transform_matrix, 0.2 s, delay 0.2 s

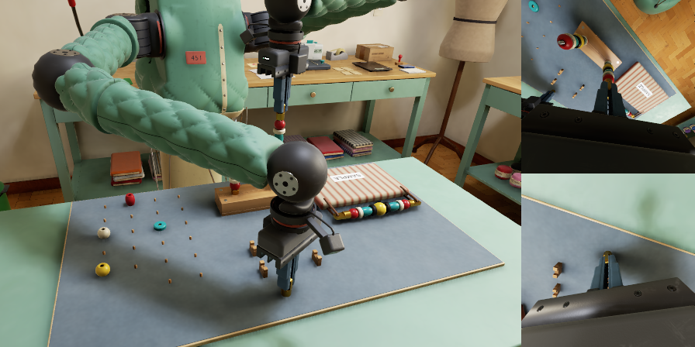R 1005 -151 39, 0 0 -100, 41 -91 0, 4. L 732 -30 246, 0 0 -100, -41 91 0, 4. Camera 1409 -410 500, -79 39 -48, 43 90 4
right matrix: 0.910 0.414 0.000 1.005 0.414 -0.910 0.000 -0.151 0.000 0.000 -1.000 0.039; gripper: 0.004
left matrix: -0.913 -0.408 -0.002 0.732 -0.408 0.913 0.004 -0.030 0.000 0.004 -1.000 0.246; gripper: 0.004

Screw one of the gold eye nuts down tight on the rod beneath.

right matrix: 0.910 0.414 0.001 1.005 0.414 -0.910 0.000 -0.151 0.001 0.000 -1.000 0.039; gripper: 0.000
left matrix: -0.883 0.469 0.001 0.731 0.469 0.883 0.000 -0.030 -0.001 0.001 -1.000 0.245
